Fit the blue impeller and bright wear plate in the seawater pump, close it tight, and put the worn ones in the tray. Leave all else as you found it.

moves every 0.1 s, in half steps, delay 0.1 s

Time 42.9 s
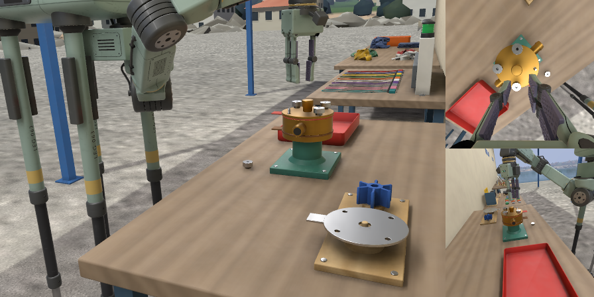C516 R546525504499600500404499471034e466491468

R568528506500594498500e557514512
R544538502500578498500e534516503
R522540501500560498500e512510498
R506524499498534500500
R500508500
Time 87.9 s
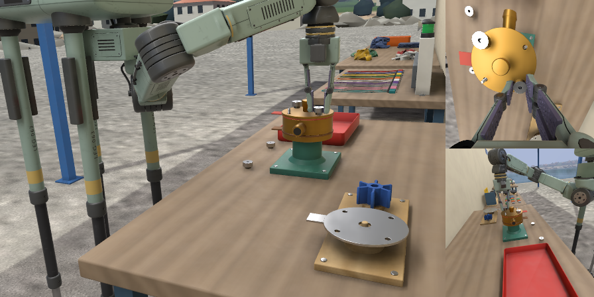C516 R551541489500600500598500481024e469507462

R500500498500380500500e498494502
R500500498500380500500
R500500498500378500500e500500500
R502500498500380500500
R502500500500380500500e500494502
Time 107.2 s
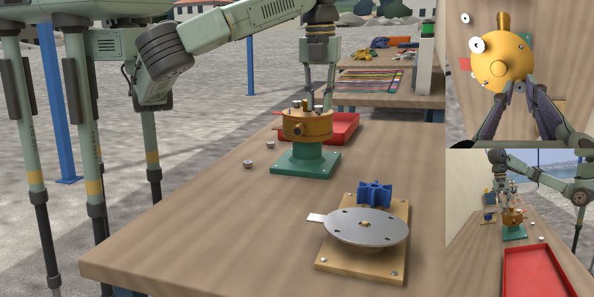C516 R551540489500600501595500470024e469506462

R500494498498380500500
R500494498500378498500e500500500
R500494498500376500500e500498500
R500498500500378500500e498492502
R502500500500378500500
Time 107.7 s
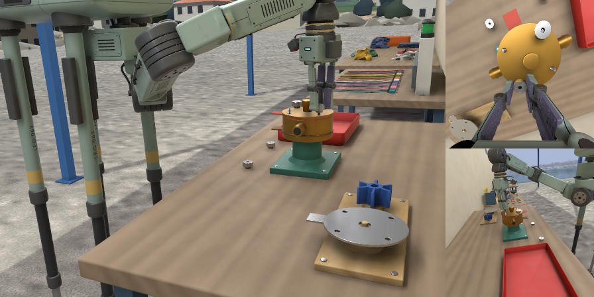C516 R551539489500600500569500573024e469506462

R500500500500384500500
R500500500500426500500
R500500500500472500500
hold
hold
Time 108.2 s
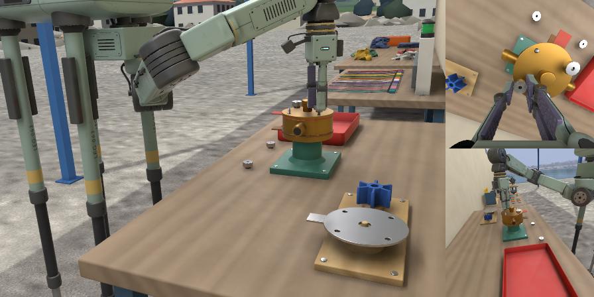C516 R551539489500600500499500600024e471510461

R500476500500510500500e499478508
R498448502500526500500
R494418501500554500500
R484404500500578500500
R458412498500594500500
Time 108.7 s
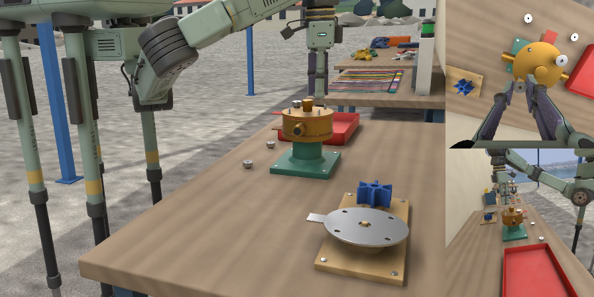C516 R551529489500600501519499598024e471502464

R429440500500598500500e425438518
R413498498500600502500e398460506
R409552497500600502500e390492492
R413588498502602502500e398526479
R423596499502600500500e415548476
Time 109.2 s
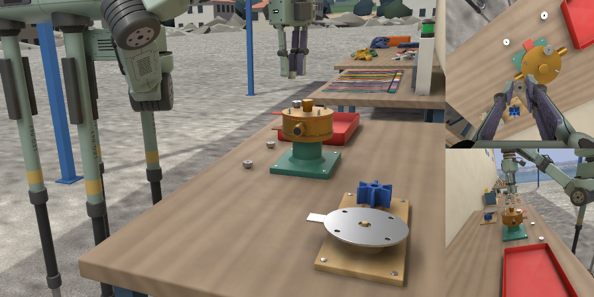C516 R533521488500600499589500546024e450490467

R430602498502602500500e420548482
R434606499502604500500e420536495
R439604499502602500500e428538496
R441606500500602500500e431532502
R450600499500594500500e444542498
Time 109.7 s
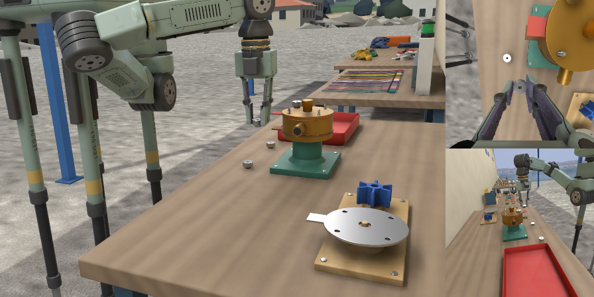C516 R514549488500600500589500455024e428501463

R456594500500588500500e454540499
R470578500500572500500e465526501
R480560501500552500500e479508505
R490544501500530500500
R498528500
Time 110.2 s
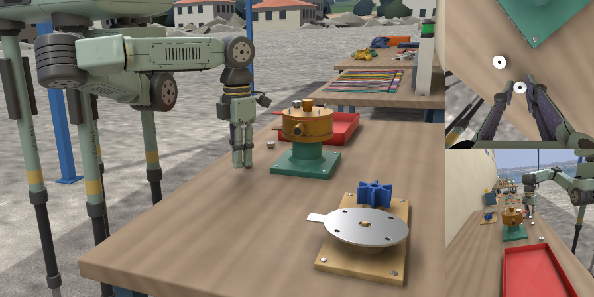C516 R504572488500600500538500407024e417508463

R500514500
hold
R500500500
hold
hold
hold
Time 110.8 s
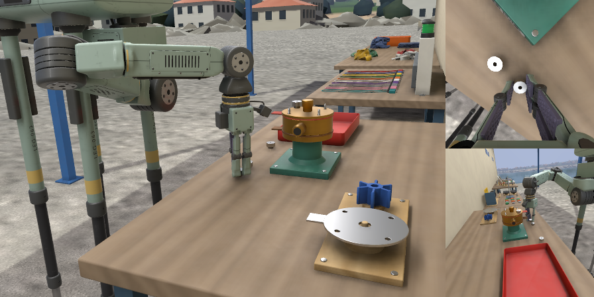C516 R504576488500600500534500406024e417509463

R500500500500500500510
hold
hold
hold
hold
hold
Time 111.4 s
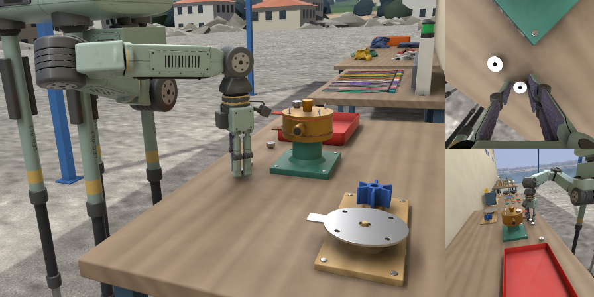C516 R504576488500600500534500406034e417509463

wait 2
R500490500500502500500
R500472500500506500500
R506448503500524500500e503480507
R511428506500552500500e514482502
R524414514500576500500e531482496
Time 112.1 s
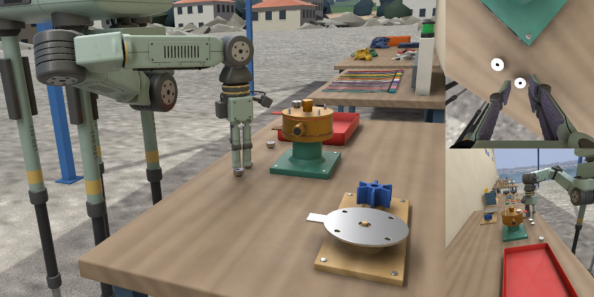C516 R504568488500600500522500402034e417507464

R535410521500590500500e549474495
R548410529500596500500e565460499
R557414536502598500500e577460499
R565420542502600500500e587468498
R569426542500600500500e597472500
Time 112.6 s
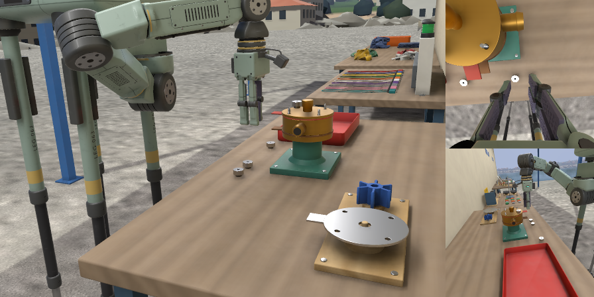C516 R516544495500600500442500419034e430499464

R572434545500598500500e600476504
R580438550500598500500e607478511
R580456550500594500500e605486515
R578476549500588500500e601494516
R563502539500576500500e573498514
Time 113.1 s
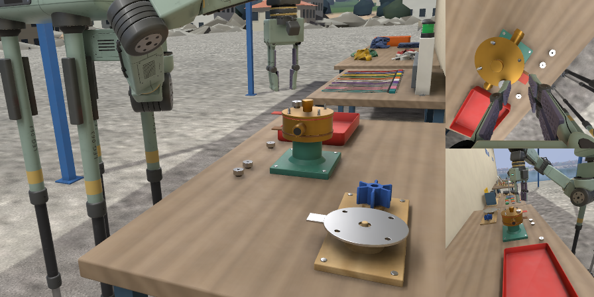C516 R536529508500600500400500493034e457492466

R539524524500556498500e544514502
R517528510500536498500e523526491
R504516503e509518491
Re501506496
hold
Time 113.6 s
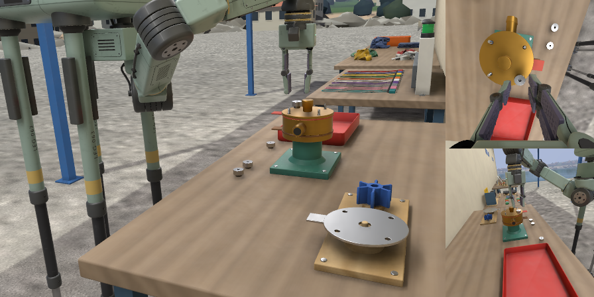C516 R543533512500600500404500529034e469495467

hold
R500514500500526500500
R500530500500546500500
R500538500500534500500
R500536500500512500500
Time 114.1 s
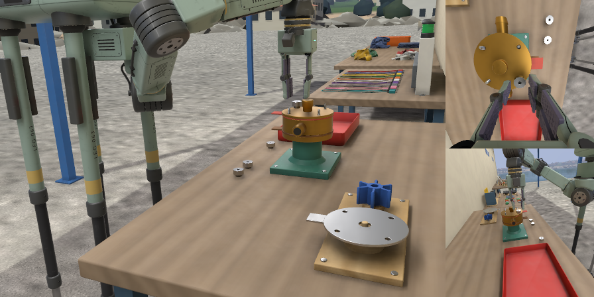C516 R543537512500600500412500548034e467494467

R500522500
R500508500
hold
hold
R500500500500500500479
hold
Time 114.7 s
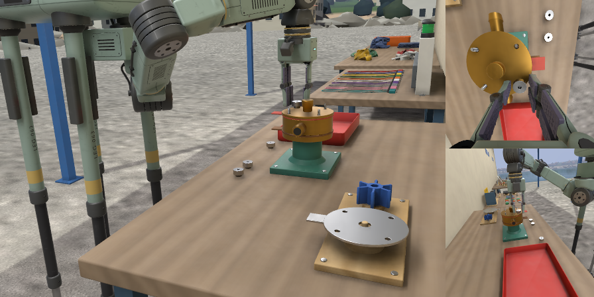C516 R543541512500600500413500550034e467495466

hold
hold
hold
hold
hold
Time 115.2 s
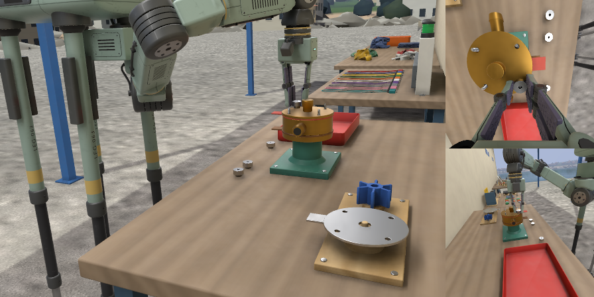C516 R543541512500600500413500550024e467495466

hold
R498500500500494500500
R498500500500484500500
R498498500500454500500e512528490
R498498500500414500500
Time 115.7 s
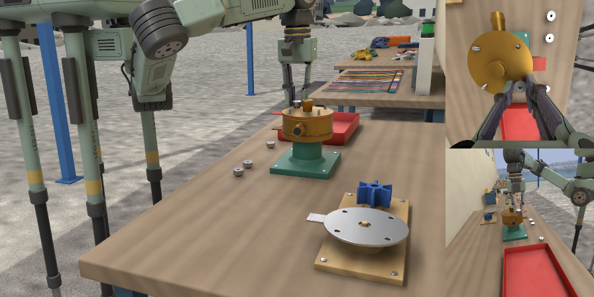C516 R543541512500600500411500546023e467496466

R498498500500388500500
R498498500500376500500e522544487
R498498500500378500500e513524494
R498498500500378500500e504506499
R498498500500378500500e500504498
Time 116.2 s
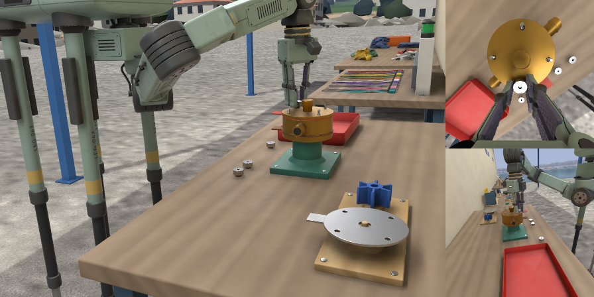C516 R543541512500600500412500453023e472506463

R498498498500378500500e498498500
R500498498500376500500e498498500
R500498498500378500500e500500500
R500498498500378500500e498496502
R500498498500380500500e500500500
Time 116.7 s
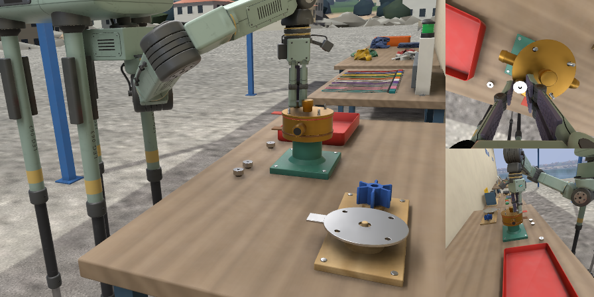C516 R543541513500600500504500400023e472506463

R500498498500378500500e502504498
R500498498500378500500e500500500
R500498498500376500500e500500500
R502498498500378500500e500500500
R502498498500378500500e500498500
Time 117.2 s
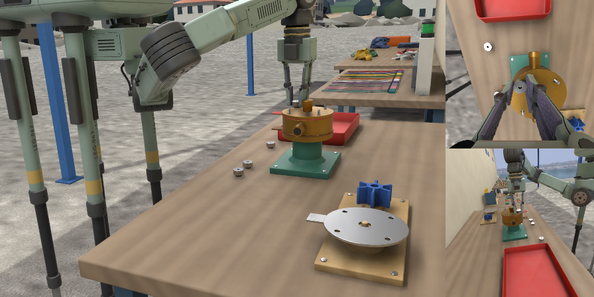C516 R543541512500600500591500460023e472506463

R502498498500376500500e502500500
R502498500500378500500e500496502
R502498500500378500500e500496502
R502498500500380500500e502500500
R502498500500376500500e500496502
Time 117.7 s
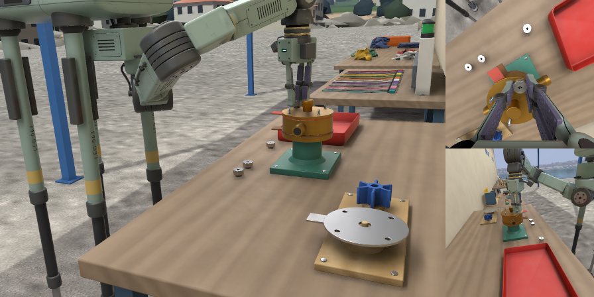C516 R543541512500600500576500565023e472506463

R500498500500378500500e502500500
R500498500500380500500e502502500
R500498500500406500500
R500498502500454500500
hold
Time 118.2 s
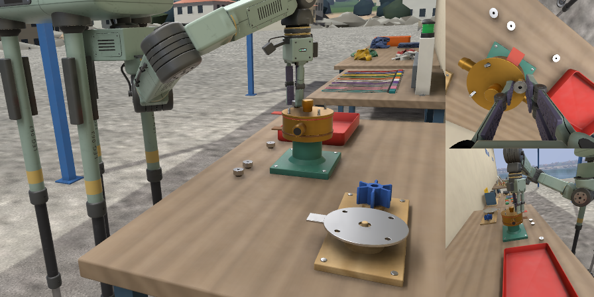C516 R543541512500600500478500597023e473508462

hold
R500498500500510500510
R500498500500528500500e491480505
R500498500500566500500
R500500500500600500500
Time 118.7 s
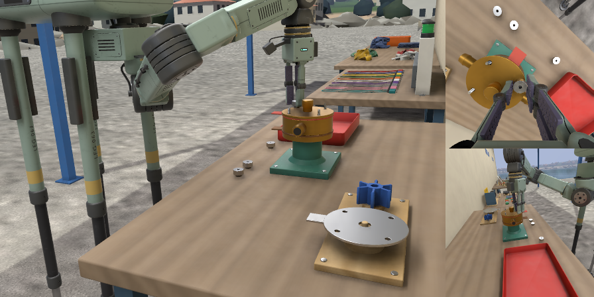C516 R543541512500600500484500599029e472506463

R500500500500614500500
R500500500500620500500e484466512
R498500500500622500500e493486505
R500500500500620500500e496494501
R500500500500618500500e500504498
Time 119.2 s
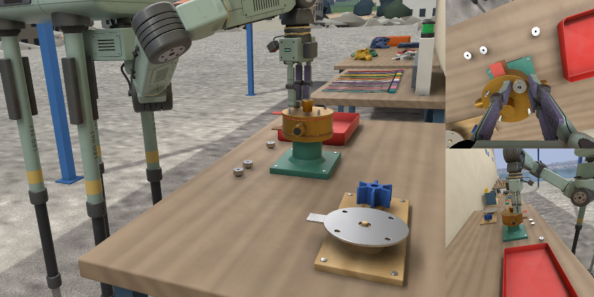C516 R543541512500600500576500565033e468497466

R500500500500618500500e503508496
R500500500500622500500e500502498
R500500500500620500500e500500500
R500500500500620500500e498500500
R500500500500622500500e496496501
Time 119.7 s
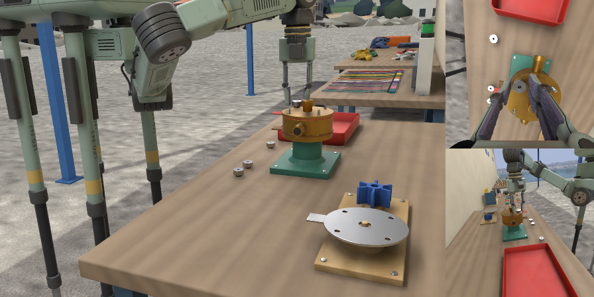C516 R543541512500600500593500462033e468498465

R500500500500620500500e498500500
R500500500500618500500e500504498
R500500500500620500500e500500500
R500500500500618500500e500500500
R500500500500618500500e502506498
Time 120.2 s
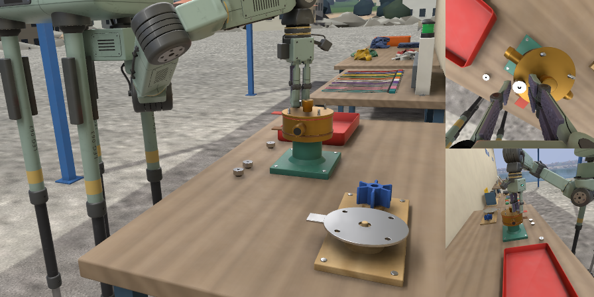C516 R543541512500600501507501400033e468497465

R500500500500622500500e504502501
R500500500500622500500e500498500
R500500500500618500500e500496502
R500500500500620500500e497494504
R500500500500620500500e500498502
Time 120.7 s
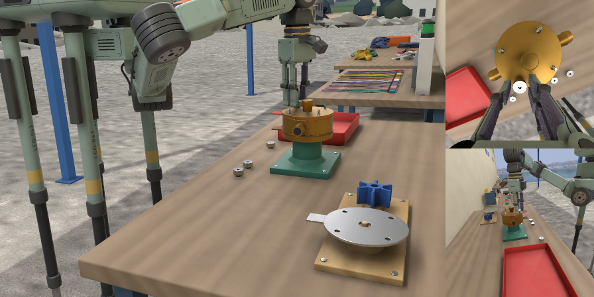C516 R543541512500600500414500448033e468498465

R500498500500618500500e504504499
R500500500500612500500e500496502
R500500500500572500500
R500500500500526500500
R500500500
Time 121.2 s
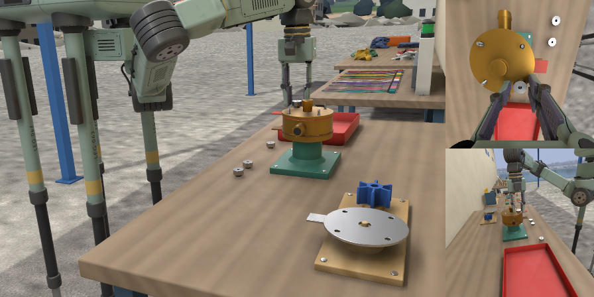C516 R543541512500600500409500540033e467496466

hold
R500500500500496500487
R500500500500488500500
R500500500500472500500
R500500500500436500500
